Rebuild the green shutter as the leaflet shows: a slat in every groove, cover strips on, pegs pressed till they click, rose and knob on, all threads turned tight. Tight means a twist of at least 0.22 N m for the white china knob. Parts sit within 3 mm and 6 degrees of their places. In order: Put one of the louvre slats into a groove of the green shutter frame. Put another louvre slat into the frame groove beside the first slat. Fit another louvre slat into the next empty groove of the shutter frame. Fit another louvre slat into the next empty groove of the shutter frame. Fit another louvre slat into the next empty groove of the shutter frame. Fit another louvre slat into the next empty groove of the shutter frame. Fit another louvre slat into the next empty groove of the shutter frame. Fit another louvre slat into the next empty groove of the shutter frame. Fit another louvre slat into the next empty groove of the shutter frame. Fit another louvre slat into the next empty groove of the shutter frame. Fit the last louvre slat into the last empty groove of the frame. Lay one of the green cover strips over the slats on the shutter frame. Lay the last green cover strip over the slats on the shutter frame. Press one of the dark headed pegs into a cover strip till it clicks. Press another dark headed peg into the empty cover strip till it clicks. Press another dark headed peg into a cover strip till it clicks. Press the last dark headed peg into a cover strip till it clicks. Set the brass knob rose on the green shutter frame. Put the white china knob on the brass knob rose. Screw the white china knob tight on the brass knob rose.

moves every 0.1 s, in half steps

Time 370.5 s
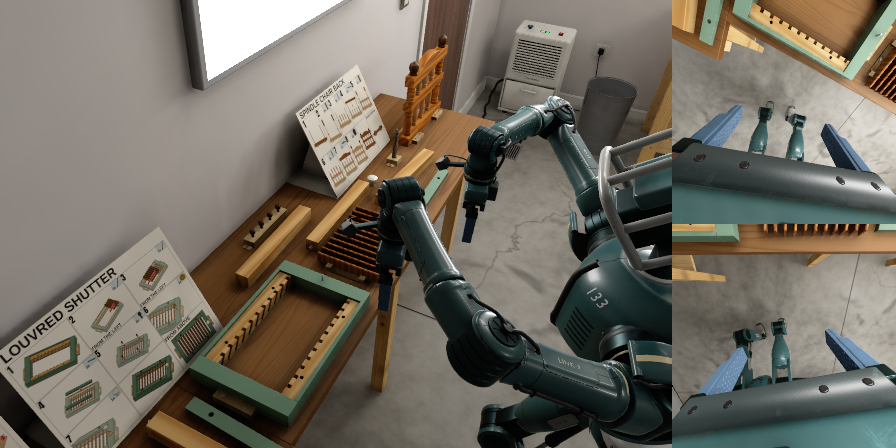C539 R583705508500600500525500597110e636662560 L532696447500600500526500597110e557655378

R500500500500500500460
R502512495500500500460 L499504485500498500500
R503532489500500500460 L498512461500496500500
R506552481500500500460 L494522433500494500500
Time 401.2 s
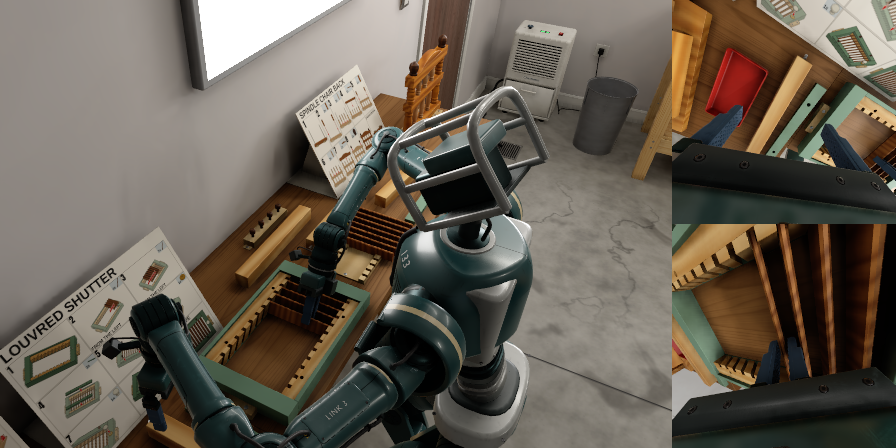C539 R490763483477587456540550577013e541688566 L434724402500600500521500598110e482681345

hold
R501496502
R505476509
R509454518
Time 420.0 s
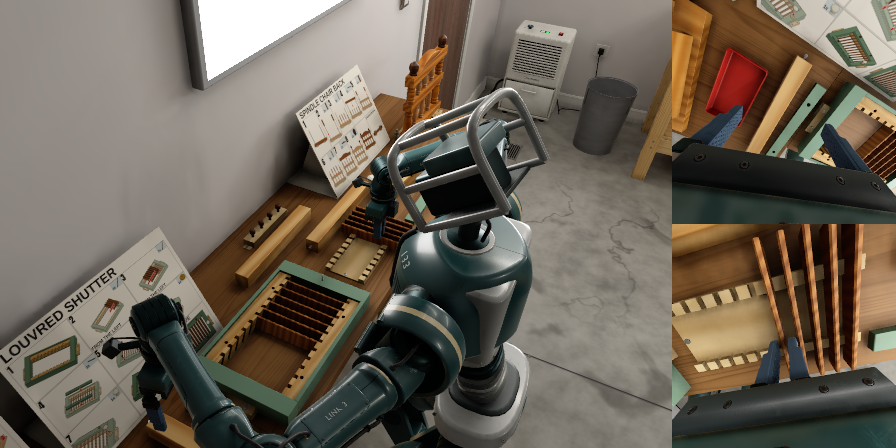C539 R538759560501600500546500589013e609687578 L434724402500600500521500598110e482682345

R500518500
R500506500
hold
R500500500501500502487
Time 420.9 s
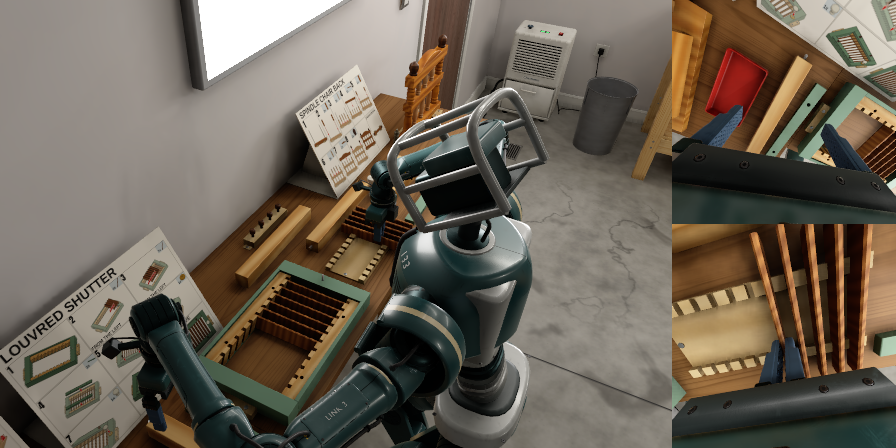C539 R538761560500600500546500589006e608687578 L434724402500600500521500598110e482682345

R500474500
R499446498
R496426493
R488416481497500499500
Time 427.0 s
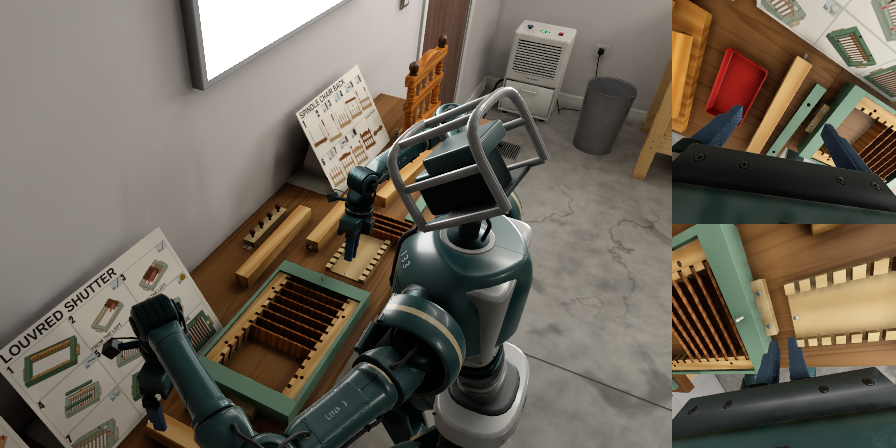C539 R518748527490598481545521587013e583678580 L434724402500600501521499598110e482681345

R558502594513500491500e588514499
R559500596515500490500e582512493
R557500596516500492500
R556500595514500493500
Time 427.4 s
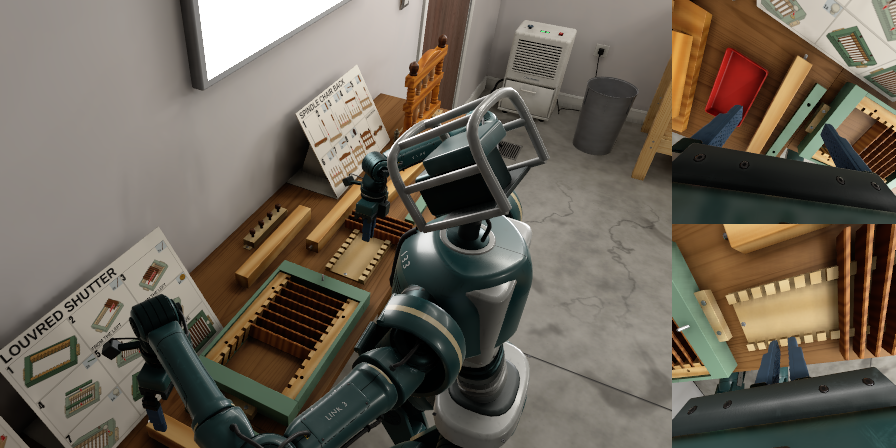C539 R531748548496600491546510588013e602682579 L434724402500600500521500598110e482682345

R554504591514500493500
R550512582512500494500
R533524555509500495500
R518532529
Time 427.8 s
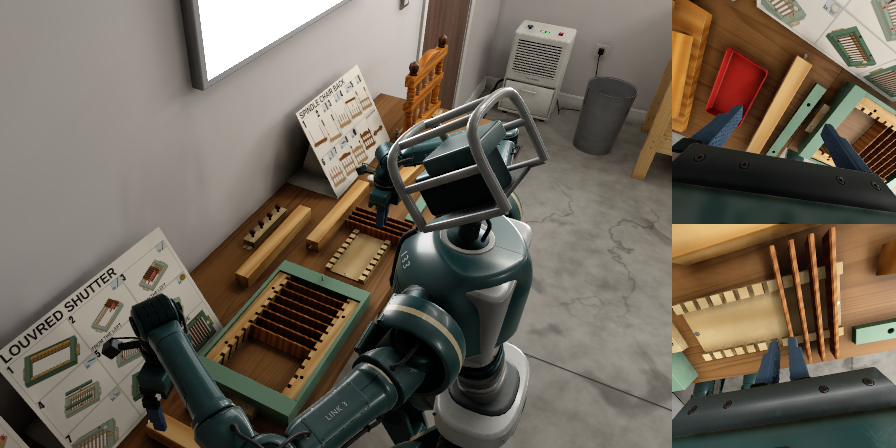C539 R540750564499600499546501589013e614688576 L434724402500600500521500598110e482682345

R506524512504500498500
hold
hold
hold
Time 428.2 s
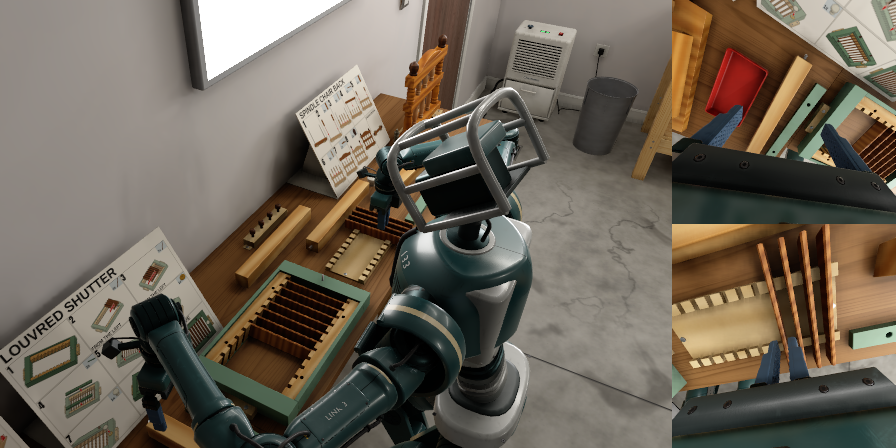C539 R541753565500600500546500589013e615688576 L434724402500600500521500598110e482682345

R498516501
R498530501
R500534500
R500530500
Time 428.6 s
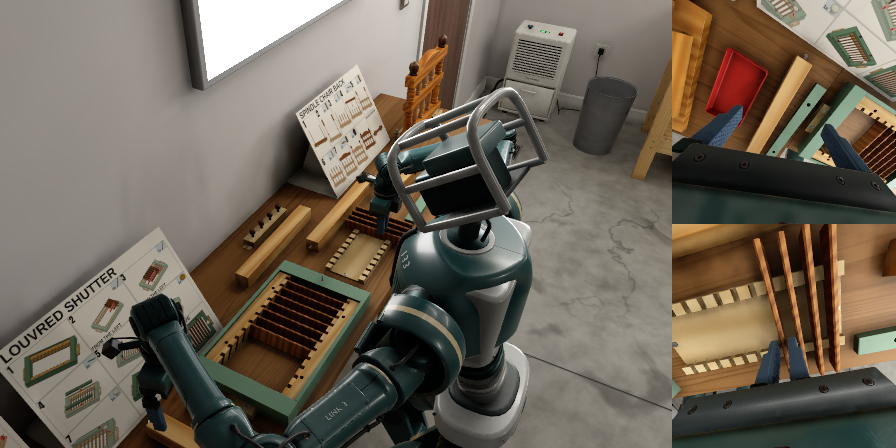C539 R541759565500600500546500589013e613689576 L434724402500600500521500598110e482682345

R498518501
hold
hold
R502500499500500500487
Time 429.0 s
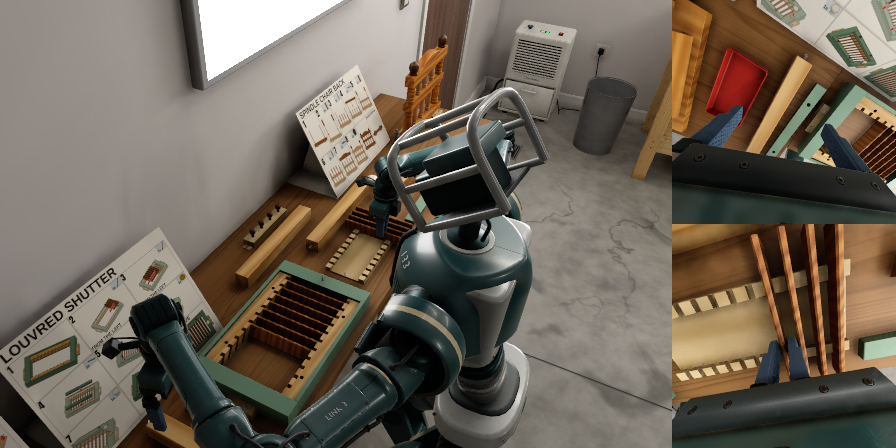C539 R541761566500600500546500589013e613689577 L434724402500600500521500598110e482682345

hold
hold
hold
hold
hold
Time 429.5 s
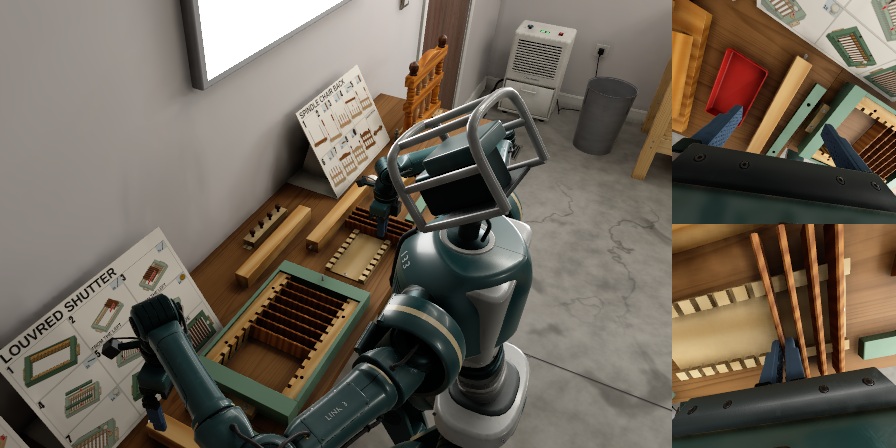C539 R541761565500600500546500589006e613689576 L434724402500600500521500598110e482682345

R500474500
R499446498
R494424492
R487414480497500499500
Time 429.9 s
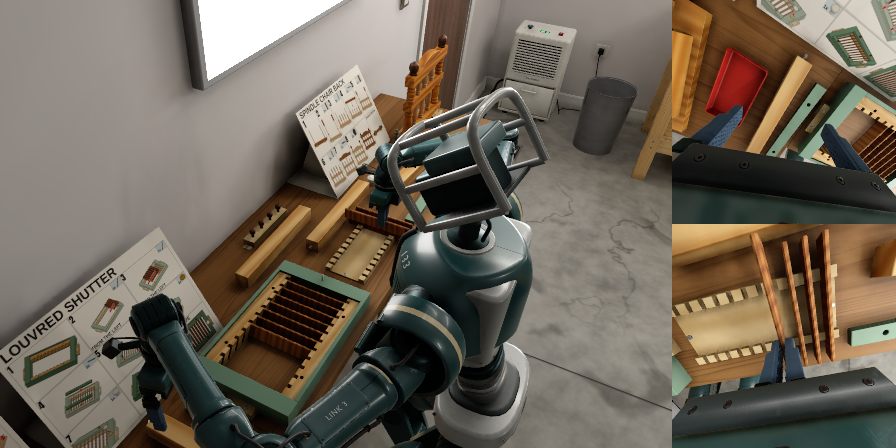C539 R540748564500600500546500589006e614688576 L434724402500600500521500598110e482682345

R471432452492500502500
R453460427489500506500
R446484413488500506500e436462515
R442498406488500506500e427462516
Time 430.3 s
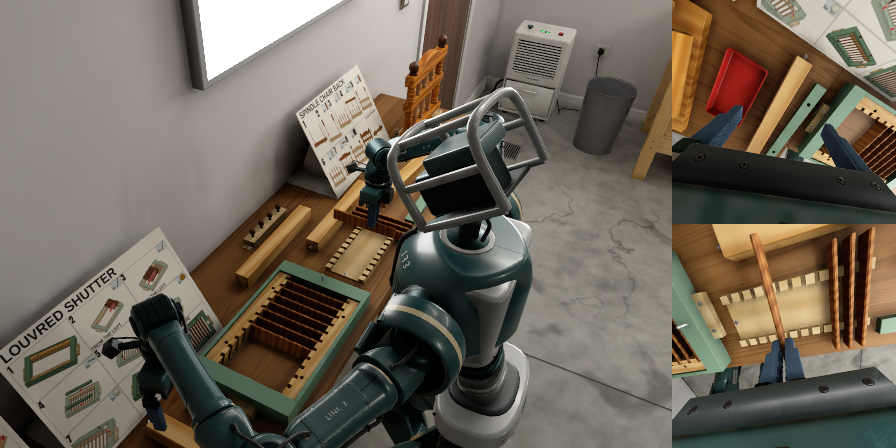C539 R530740548497600493546508588006e604682579 L434724402500600500521500598110e482682345

R440502407488500506500
R442504406486500507500
R440502407485500510500
R439502405487500509500e413478498
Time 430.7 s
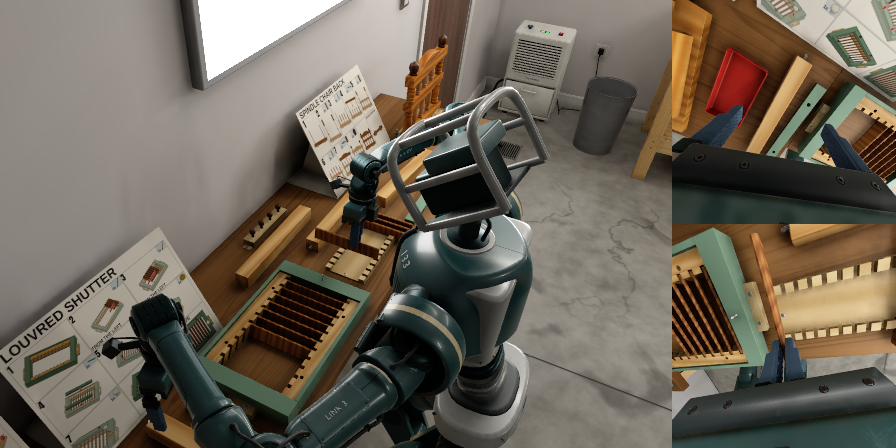C539 R518741528492598483545519587006e586677580 L434724402500600500521500598110e482681345

R440502407486502507500e409480491
R440500407486502507500e408486485
R442502406487500509500e411494481
R440502407487500509500e409498473
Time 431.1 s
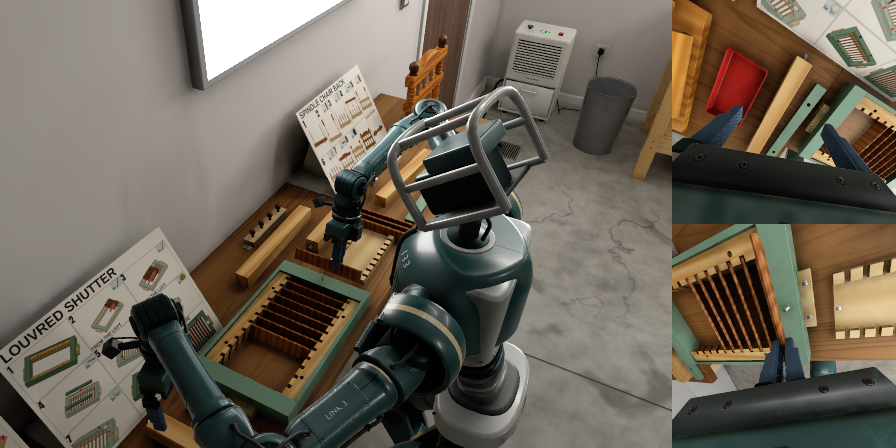C539 R506741507487596474544529585006e565673576 L434724402500600500521500598110e482681345

R439502405486500507500e412500469
R439500405486500507500e416500465
R440500407487500509500
R438500408487500509500
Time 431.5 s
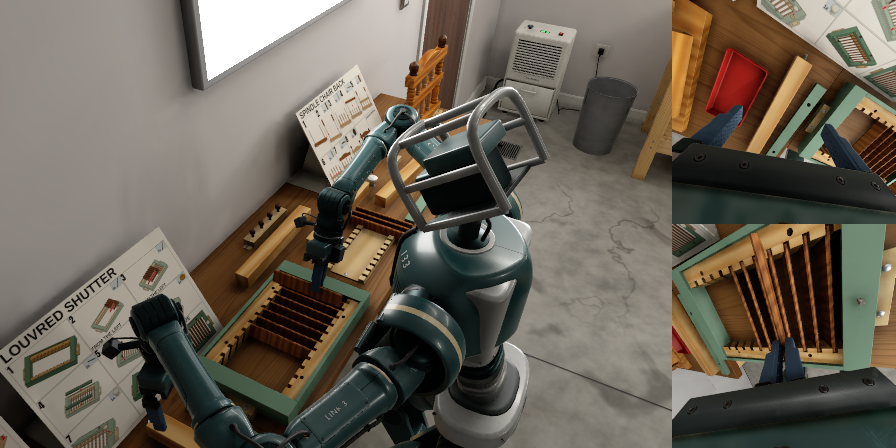C539 R494741487482592465543539582006e546673568 L434724402500600500521500598110e482681345

R439502405487500509500
R441504409487500509500
R448522421489502510500e440518450
R456540437494504510500
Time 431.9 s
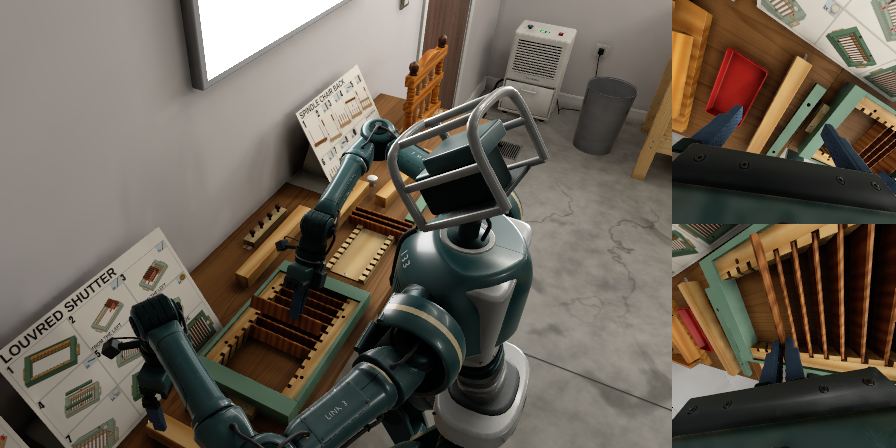C539 R483744468477588458541548578006e531677556 L434724402500600500521500598110e482681345

R472548460497504508500
R485544481
R493526495500502504500
hold
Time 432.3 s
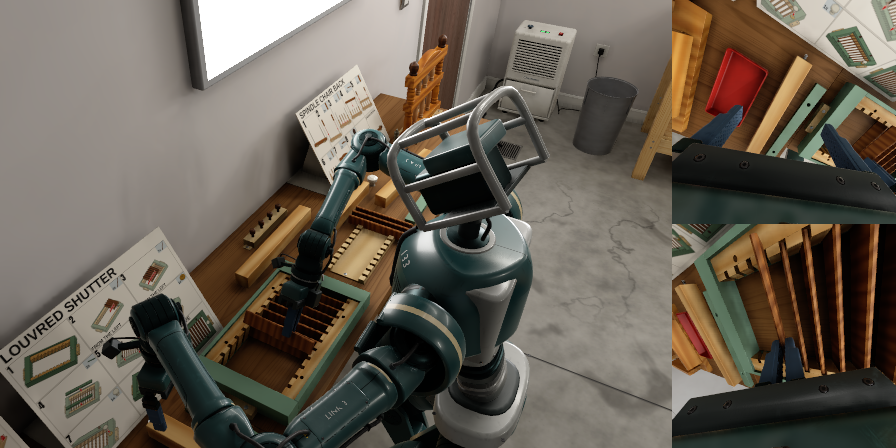C539 R480752464473587458540550577006e526682551 L434724402500600500521500598110e482681345

hold
hold
R499508498
R498516492
R497518490
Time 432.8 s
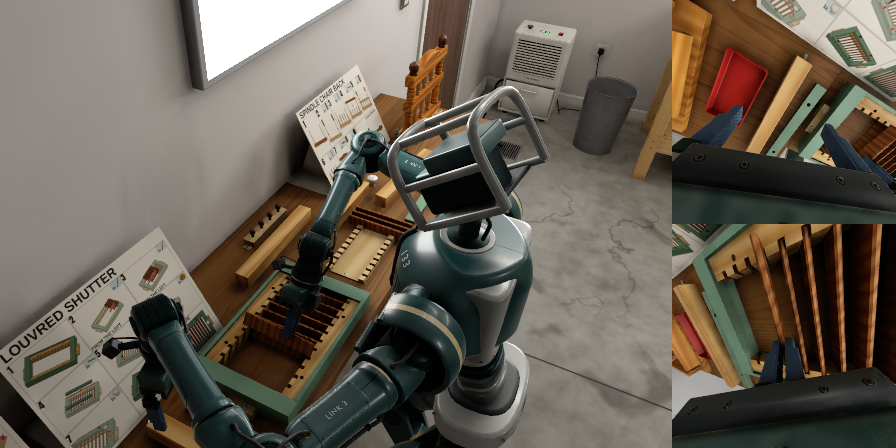C539 R479753463473587458540550577006e525683550 L434724402500600500521500598110e482681345

R497518490499498498500
R494522489498498496500
R492526489497496495500
R491530487
